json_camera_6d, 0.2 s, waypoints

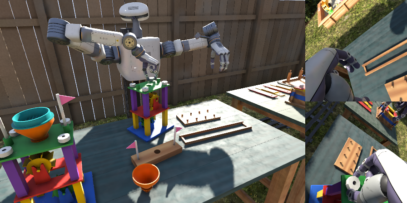R -6 -130 949, 3 92 39, 96 -13 23, 12, tips 14 28 124, 15 66 125, 7 44 64, -10 41 58, -22 41 52. L 364 -191 984, 3 92 39, -39 -35 85, 60, tips 15 -9 124, 24 -84 125, 6 -84 125, -10 -40 66, -22 -40 59. Base. Camera 529, -4 -92 -40
{"right": {"position": [-0.006, -0.130, 0.949], "rotation": [-0.260, -0.371, 0.892, 0.965, -0.131, 0.227], "gripper": 0.012, "thumb": [0.014, 0.028, 0.124], "index": [0.015, 0.066, 0.125], "middle": [0.007, 0.044, 0.064], "ring": [-0.010, 0.041, 0.058], "little": [-0.022, 0.041, 0.052]}, "left": {"position": [0.364, -0.191, 0.984], "rotation": [-0.920, 0.184, -0.347, -0.391, -0.351, 0.851], "gripper": 0.060, "thumb": [0.015, -0.009, 0.124], "index": [0.024, -0.084, 0.125], "middle": [0.006, -0.084, 0.125], "ring": [-0.010, -0.040, 0.066], "little": [-0.022, -0.040, 0.059]}, "base": [0.000, 0.000, 0.000]}

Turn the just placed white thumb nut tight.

{"right": {"position": [-0.006, -0.130, 0.949], "rotation": [0.103, -0.396, 0.912, 0.994, 0.004, -0.110], "gripper": 0.000, "thumb": [0.017, 0.043, 0.120], "index": [0.017, 0.053, 0.121], "middle": [0.007, 0.045, 0.063], "ring": [-0.010, 0.041, 0.057], "little": [-0.021, 0.041, 0.052]}, "left": {"position": [0.365, -0.191, 0.984], "rotation": [-0.919, 0.183, -0.348, -0.392, -0.350, 0.851], "gripper": 0.060, "thumb": [0.015, -0.009, 0.124], "index": [0.024, -0.085, 0.125], "middle": [0.006, -0.085, 0.125], "ring": [-0.010, -0.040, 0.065], "little": [-0.021, -0.040, 0.059]}, "base": [0.000, 0.000, 0.000]}
